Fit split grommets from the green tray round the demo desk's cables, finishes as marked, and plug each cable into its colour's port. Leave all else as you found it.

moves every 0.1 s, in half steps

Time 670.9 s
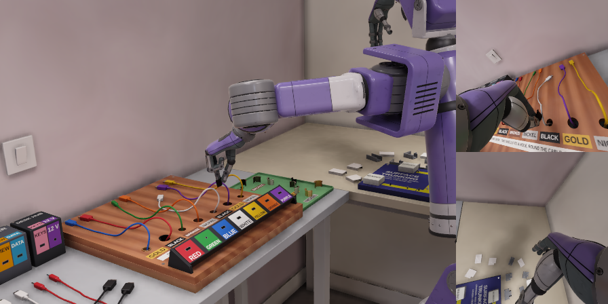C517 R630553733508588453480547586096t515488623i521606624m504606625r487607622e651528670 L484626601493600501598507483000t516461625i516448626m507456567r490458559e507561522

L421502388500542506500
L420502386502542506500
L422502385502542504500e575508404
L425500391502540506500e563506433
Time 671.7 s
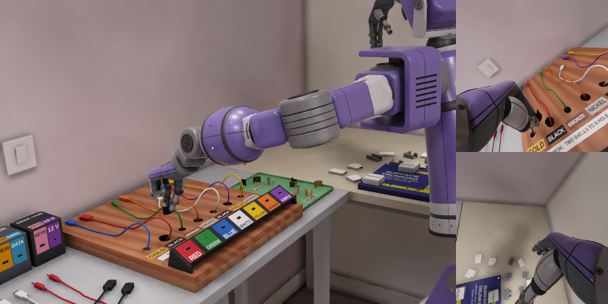C517 R630553733508588453480547586096t515488623i521606624m504606625r487607622e651528670 L454627559490599509575514435000t516461625i516448626m507456567r490458559e529560490

L485500480e502498499
L498502494
hold
Lt500493498i501505498
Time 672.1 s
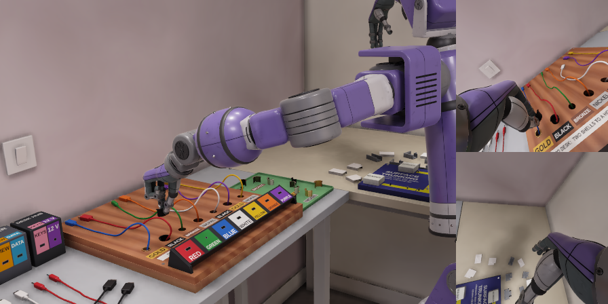C517 R630553733508588453480547586096t515488623i521606624m504606625r487607622e651528670 L452626556489599510572515433000t516461625i516448626m507456567r490458559e529560490

L500502500500502500500
L503506503501502502500
L508512508503502503500
L516524513506504508500
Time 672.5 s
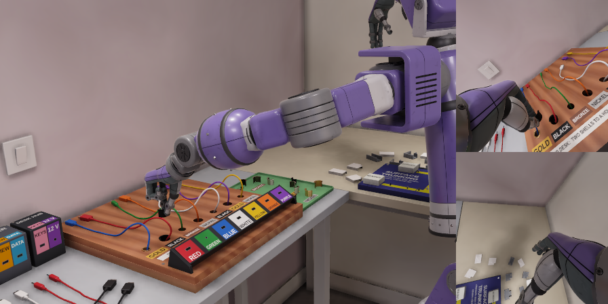C517 R630553733508588453480547586096t515488623i521606624m504606625r487607622e651528670 L453628557488599511571517432000t515462625i517449625m507456567r490458559e529560490

L520536518507504512500
L518548517505504511500
L513558510499504509500
L506562508495502509500t502491497i500503499
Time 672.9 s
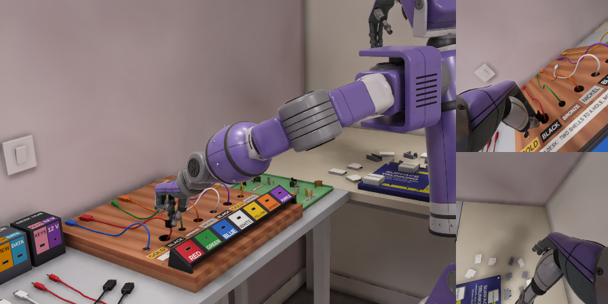C517 R630553733508588453480547586096t515488623i521606624m504606625r487607622e651528670 L456638560480597515568524430000t515462625i517449625m507456567r490458559e528562490

L499558509493500505500
L490534508493500499500
L485512511495500493500
L484502513496500491500
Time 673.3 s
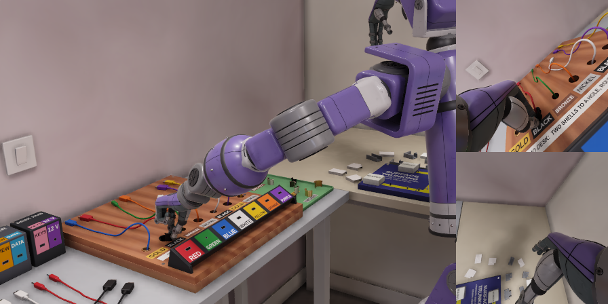C517 R630553733508588453480547586096t515488623i521606624m504606625r487607622e651528670 L454646562480597511568521429000t516462625i517449625m507456567r490458559e525566494

L484500513496500491500t500491498i501507498
L489500509
L492498508498500496500
hold
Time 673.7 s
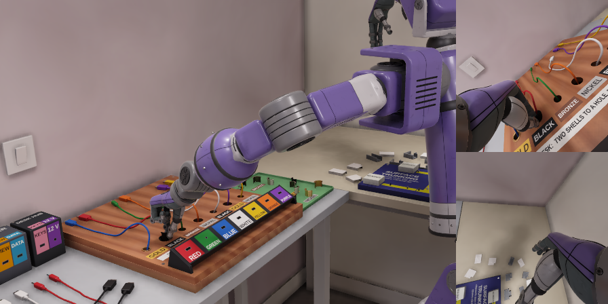C517 R630553733508588453480547586096t515488623i521606624m504606625r487607622e651528670 L452646564485599509568516429000t514462625i517449625m507456567r490458559e521563498

L498500501
hold
hold
hold
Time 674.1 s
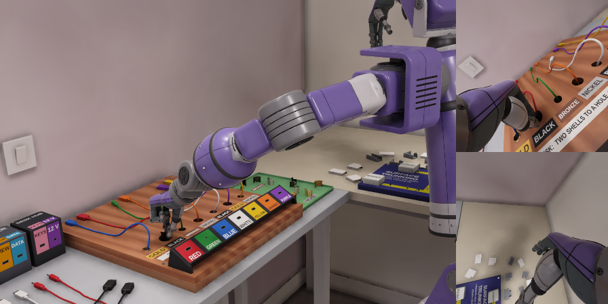C517 R630553733508588453480547586096t515488623i521606624m504606625r487607622e651528670 L452646564486599509568516429000t514462625i517449625m507456567r490458559e520563499

L498500501498490496500
L499502503494482492500
L497502503494480490500
L497500503494480492500
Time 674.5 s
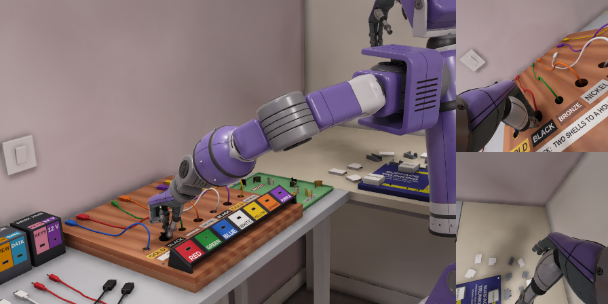C517 R630553733508588453480547586096t515488623i521606624m504606625r487607622e651528670 L452646565490599504576511436000t514462625i517449625m507456567r490458559e520564500

L498500501496486495500
hold
L500502500
hold
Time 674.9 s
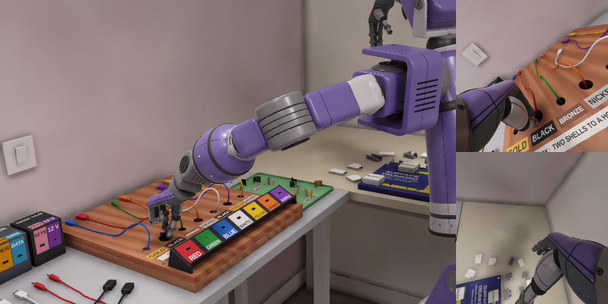C517 R630553733508588453480547586096t515488623i521606624m504606625r487607622e651528670 L452646565492600502580508441000t514461625i517449625m507456567r490458559e519564501

L498502501
L497502503498502501500
L500502504497502503500
L502502504495500504500
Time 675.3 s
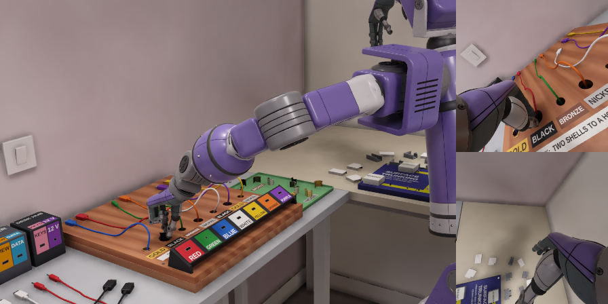C517 R630553733508588453480547586096t515488623i521606624m504606625r487607622e651528670 L452646565491600501579508440000t514461625i517449625m507456567r490458559e519564501

L502502504498500505500
L502502504500500504500
L502502499502500504500
L502504499502500504500
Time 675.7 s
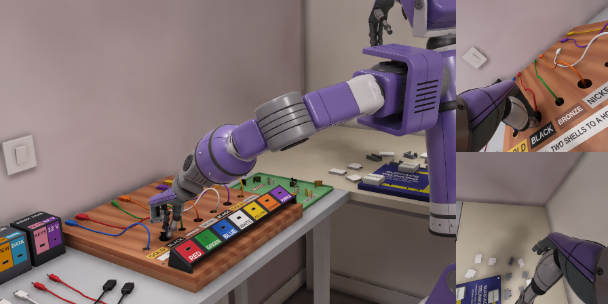C517 R630553733508588453480547586096t515488623i521606624m504606625r487607622e651528670 L452646566487599500579510440000t514461625i517449625m507456567r490458559e519564501

L501504497503500503500
L499504498505500502500
L496506495506500493500
L494506496503500486500
